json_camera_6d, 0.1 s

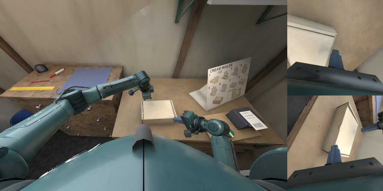R 186 138 554, -49 6 87, -51 -83 -23, 0. L 29 10 652, 17 44 88, -14 -87 47, 0. Base. Head 0 49. Camera 605, 0 -66 -75
{"right": {"position": [0.186, 0.138, 0.554], "rotation": [-0.707, 0.557, -0.435, -0.512, -0.828, -0.229], "gripper": 0.000}, "left": {"position": [0.029, 0.010, 0.652], "rotation": [-0.976, 0.202, 0.084, -0.141, -0.873, 0.466], "gripper": 0.000}, "base": [0.000, 0.000, 0.000], "head": [0.000, 0.850]}

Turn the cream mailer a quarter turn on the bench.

{"right": {"position": [0.171, 0.164, 0.563], "rotation": [-0.801, 0.440, -0.405, -0.400, -0.898, -0.185], "gripper": 0.000}, "left": {"position": [0.020, 0.015, 0.694], "rotation": [-0.965, 0.234, 0.114, -0.143, -0.842, 0.521], "gripper": 0.000}, "base": [0.000, 0.000, 0.000], "head": [0.000, 0.850]}
